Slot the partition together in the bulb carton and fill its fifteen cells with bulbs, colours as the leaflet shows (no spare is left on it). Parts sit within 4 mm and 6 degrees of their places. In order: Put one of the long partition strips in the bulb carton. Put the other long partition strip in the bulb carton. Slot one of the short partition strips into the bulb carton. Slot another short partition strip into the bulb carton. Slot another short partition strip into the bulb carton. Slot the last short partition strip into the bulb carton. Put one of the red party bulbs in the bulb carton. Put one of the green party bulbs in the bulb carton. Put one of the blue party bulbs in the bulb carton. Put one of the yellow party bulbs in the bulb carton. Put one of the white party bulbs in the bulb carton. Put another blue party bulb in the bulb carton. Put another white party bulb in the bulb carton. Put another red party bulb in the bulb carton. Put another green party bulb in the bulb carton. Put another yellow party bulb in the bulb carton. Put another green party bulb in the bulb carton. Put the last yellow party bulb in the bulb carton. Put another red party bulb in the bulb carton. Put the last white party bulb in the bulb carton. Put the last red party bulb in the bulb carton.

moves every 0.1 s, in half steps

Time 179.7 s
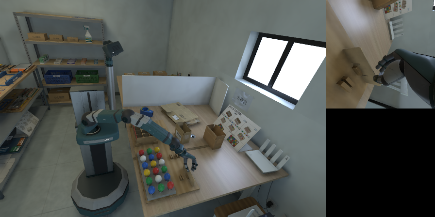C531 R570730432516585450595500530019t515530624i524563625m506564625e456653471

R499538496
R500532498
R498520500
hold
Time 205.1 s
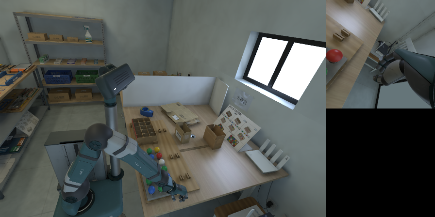C531 R541717373500600498599500512019t515530624i524563625m506564625e450603362

B497500507
B493500518
B489500529
R498500502 B485499539
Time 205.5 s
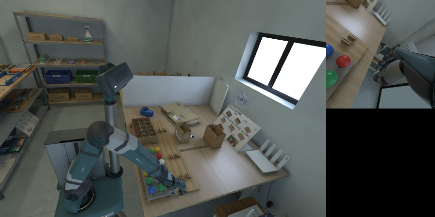C531 R540717384500600498598500518019t515530624i524563625m506564625e449603366

R498500502 B481499548
B477499556
R498498502 B474499562
B472498569
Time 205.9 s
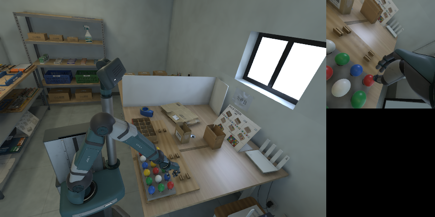C531 R533717415501600498594500534019t515530624i524563625m506564625e447603381

B470498575
B468498578
B467497580
R500500500 B466497583
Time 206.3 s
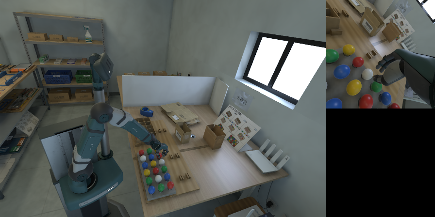C531 R515717455501600498583500555019t515530624i524563625m506564625e440603401

B467497581
B468497578
B469497576
B470498571
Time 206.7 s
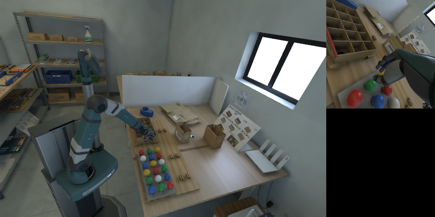C531 R488718489502600498568500573019t515530624i524563625m506564625e428603420

B472498566
B475498561
B479498554
B482499544
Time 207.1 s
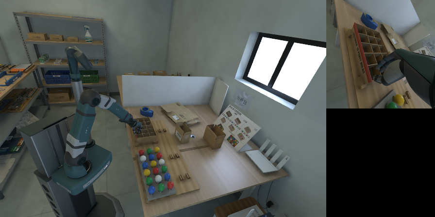C531 R463717510502600498554500584019t515530624i524563625m506564625e415603432

B486499534
R501500498 B490499525
B494499516
R503500497
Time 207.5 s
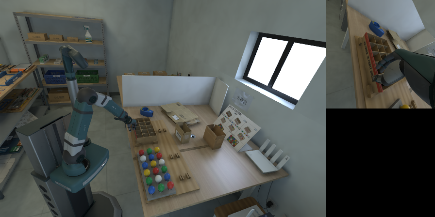C531 R454718517502600499549500587019t515530624i524563625m506564625e409603436

hold
hold
hold
B500500500
Rt500498501i500503502m500498499
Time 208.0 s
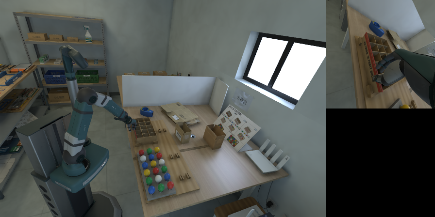C531 R454718516502600499549500587019t515530624i524563625m506564625e409603436

Rt500487502i499515503m499489491
Rt500472502i498530502m499481474
Rt500465499i495534498m500481461
Rt500470497i492528495m501493463
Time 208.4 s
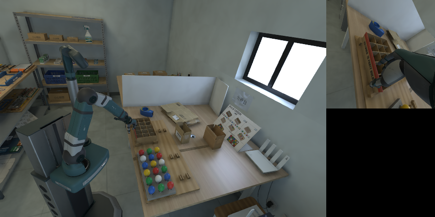C531 R454718516502600499549500587046t515507627i522591628m505545600e409603436

Rt500481496i494515496m501498478
Ri496506498m500499491
Rm500500494
Rt500503501i499498501
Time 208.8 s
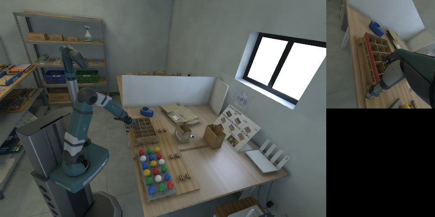C531 R454718516502600499549500587071t515488623i516606624m506543577e409603436

R506502490500502500500t500517502i499489502m500501497
R516504475500506500500t500517501i499489501
R529506451501512498500i500486500
R541508430504518498500t500509500i500489500
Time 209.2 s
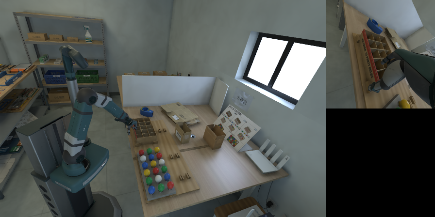C531 R457718511502600499553500585049t515504625i515593625m506544574e409603434

R551510415505522497500t500506500i500488500
R556512406505524494500t500508500i500494500
R559514403505526494500t500505500i500495500
R560518402505528494500i500495500
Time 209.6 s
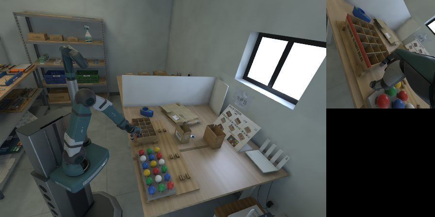C531 R468721493506600503567494574036t515512625i515582625m506544574e411601428

R558524407505526494500t500503500i500496500
R551530415502524494500t500499500i500499500
R540530434501518496500t501505500i501495500m500500499
R529524454500512497500t500499500i500499500m501500500
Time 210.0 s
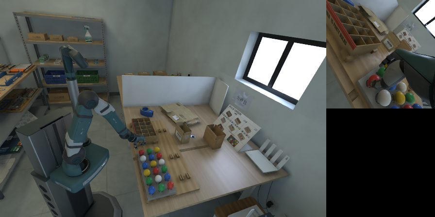C531 R478726477509599505578490562033t515514625i515579625m506544574e416602426

R518514473498508499500t500505500i500495500m500500499
Rt500500499i500502500m500500501
Ri500502500
R501500498t500499500
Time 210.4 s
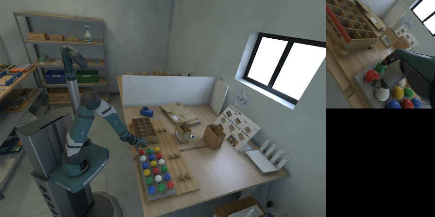C531 R480728473510599504580490559029t515516624i515577625m506544574e418603426

R501502498500500500500
R501512498
R498524499t500503500i500498500
R500532500t500506500i500495500
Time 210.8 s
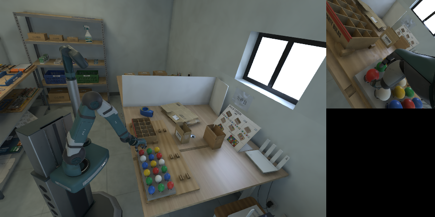C531 R480731473510599504580490559030t515516624i515578625m506544575e420604427

R500532500
R500522500t500505500i500495500
Rt500499500i500499500
R498504499t500503499i500495499m500500499
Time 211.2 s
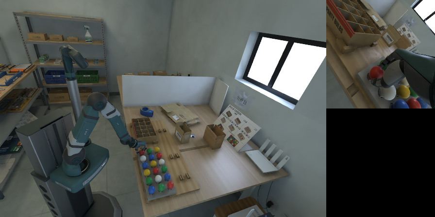C531 R480735473510599504580489559025t515519625i515575626m506544575e424606430

Rt501508499i501491499m500500497
Ri501492499
Rm500500497
Rm500500497
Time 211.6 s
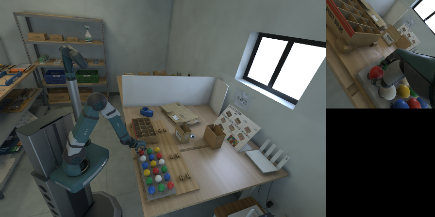C531 R480735473510599504580489559024t515520624i515574625m506544572e424606430

R500488500m500500497
R500470500m500500497
R500442500
R500418500m500500497
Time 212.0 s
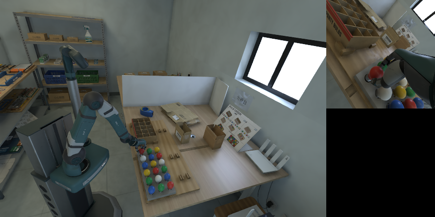C531 R480729473510599504580490559024t515520624i515574625m506544568e418603426

R499414510500498500500
R499424523500494500500
R501446554500488500500m500500497
R501466585500484500500
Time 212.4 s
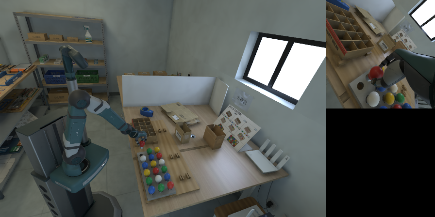C531 R480713479510599504577489562024t515520624i515574625m506544566e408599420

R501484606500480500500
R499496615500480500500m500501498
R498500616500482500500
R497500618502482501500
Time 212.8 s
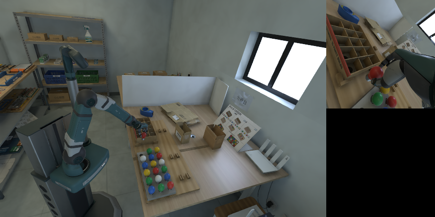C531 R481711501509599505568490573025t515520624i515574625m506545563e413602429

R497502618503484500500
R497502618501484498500
R498500619501486498500
R498500619502486501500
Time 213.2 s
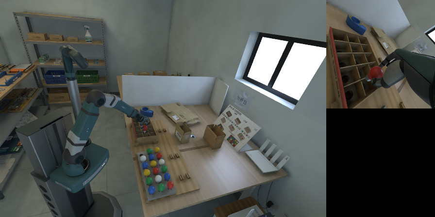C531 R481711526508599506559490580025t515520624i515574625m506545562e419608442

R498502616503488500500
R498502616501488498500
R498500616501488498500
R498500616503490500500
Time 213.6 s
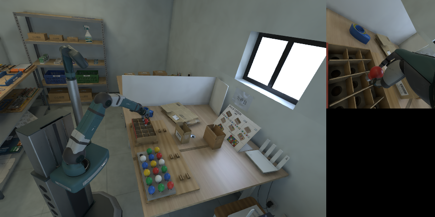C531 R481711550508599507551490585025t515520624i515574625m506545562e423619456

R499502612503492500500
R499502607501492498500
R499514588501492498500
R498528567
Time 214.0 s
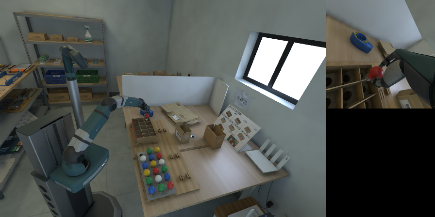C531 R481712572507599507546490588025t515520624i515574625m506545562e426633469

R500538540503498500500
R500540518
R499528504
hold
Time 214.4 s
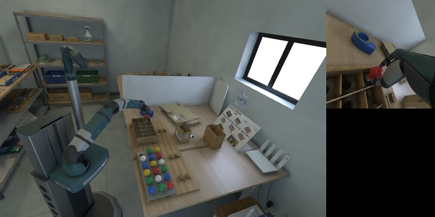C531 R481720577507599508545490589025t515520624i515574625m506545562e428640473

hold
hold
R503512500
R504526498
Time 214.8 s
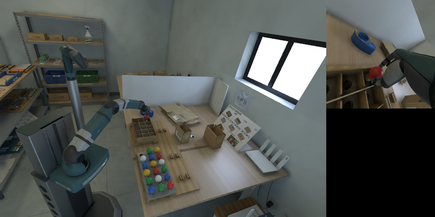C531 R481721577507599508545489589025t515520624i515574625m506545562e428640473

R503538500
R501540498
R500532500
R501522498
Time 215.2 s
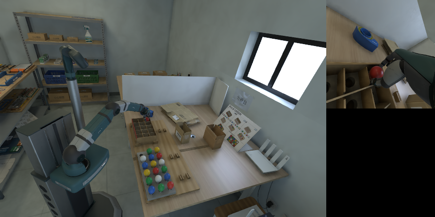C531 R481729577507599508545489589025t515520624i515574625m506545562e429644475

R500510500
hold
hold
hold
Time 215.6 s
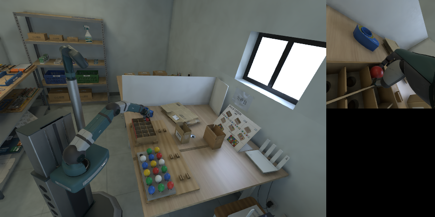C531 R482730577507599508545489588025t516520625i515574625m506545562e429645475

hold
Rt500504499i500496499
R500498500t499500500i500499500
R500496500t500498500i500502500
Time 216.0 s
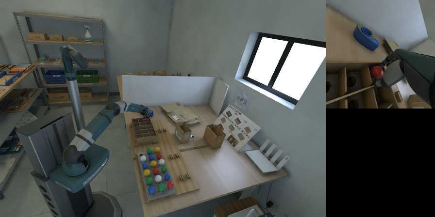C531 R481730577507599508545489588025t516519624i515575625m506545562e429645475

Rt500496500i500504500
R501494498t500497500
R501490498t500499500i500501500
R500478497500500500500t499496500i500504500
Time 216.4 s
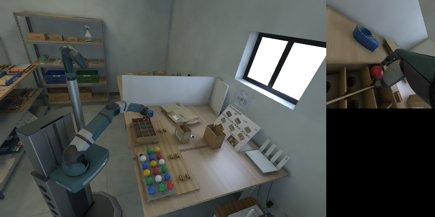C531 R482729577507599508545489588027t516518624i516576625m506545562e429644475

R501464490i500505500
R504462467500502500500t500496500i500503500m500500502
R507470440499506502500t500499500i499500500m500499506
R510480414499508502500i500499500m500498507
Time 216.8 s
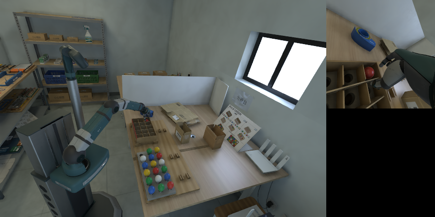C531 R482722571507599508547489588033t516514624i515579625m506544564e428636470

R512492397498510499500i500499500m500498508
R511500388498510499500m500500506
R514500385497512500500m500501504
R514500385497512500500m500501502
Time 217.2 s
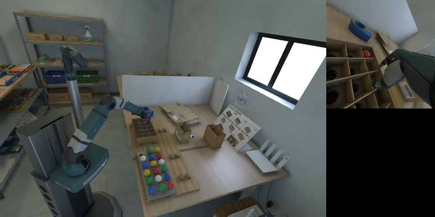C531 R484721551508599508552489584031t516515624i515579625m506543572e426622458

R515500384497512500500
R516502385497514500500m500500501
R516502385497514500500
R516502385497514500500
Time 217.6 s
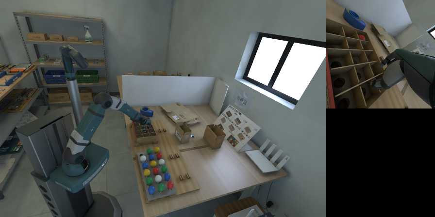C531 R487721524509599506561490578032t516515624i515579625m506544574e425613446

R516500385497516500500
R516500385497516500500
R516500385497518500500
R516500382497518500500
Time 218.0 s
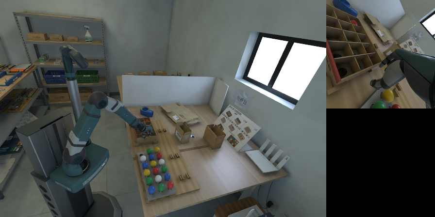C531 R490721501510599504570490570032t516515624i515579625m506544574e422607436

R516500382497520500500
R518500384497520500500
R518500384497522500500
R518500384497524500500
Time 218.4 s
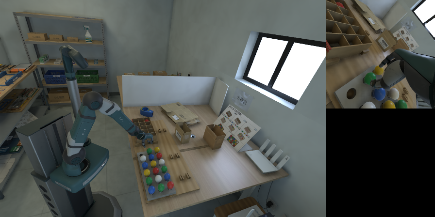C531 R492722477510599501580491559032t516515624i515579625m506544574e420603426

R516502382497524500500
R517502381497526500500
R517500381497526500500
R517500381497528500500
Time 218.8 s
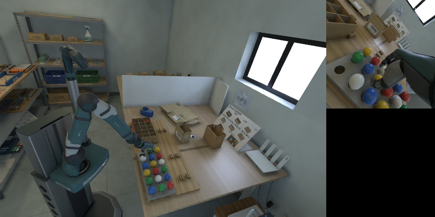C531 R495722453510600498590492544032t516515624i515579625m506544574e417601418

R517500381497528500500
R519504379497528500500
R517508381497528500500
R515518390499528502500
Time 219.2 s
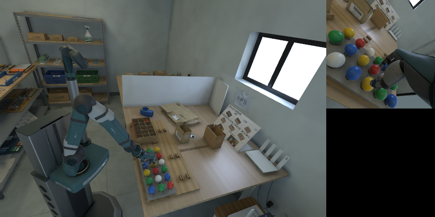C531 R498723429509600496597492525032t516515624i515579625m506544574e416600412

R513526401499524502500
R512528424497518500500
R510522448498512499500
R503512471
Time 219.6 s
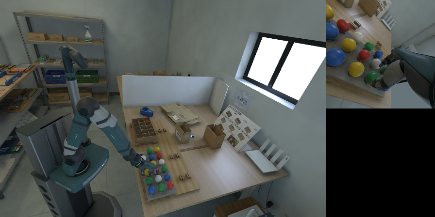C531 R500728414508600494599493511032t516515624i515579625m506544574e422602409

hold
R501500496
hold
hold
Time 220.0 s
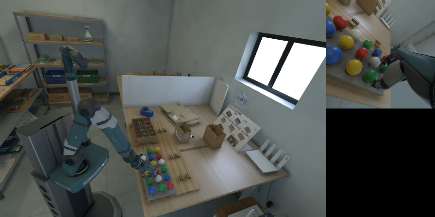C531 R500728413508599494599493510032t516515624i515579625m506544574e422602408

hold
R497514500
R494528500t500505500i500495500
R497536500
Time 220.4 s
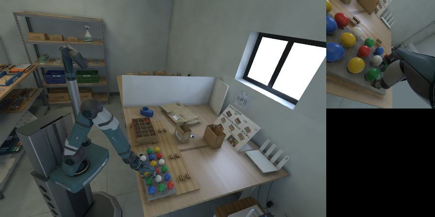C531 R499732413508599494599493510029t516517624i515576625m506544574e425603408

R498532499
R500518500t500504500i500495500
Rt499500500i500499500
Rt500504499i501495499m500500499
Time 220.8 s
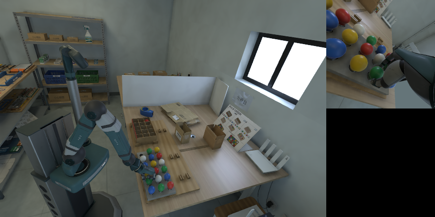C531 R499735413508599494599493510026t515518625i515575625m506544574e429605408

Rt500508499i501492499m500500497
hold
Rm500500497
R498498499m500500497
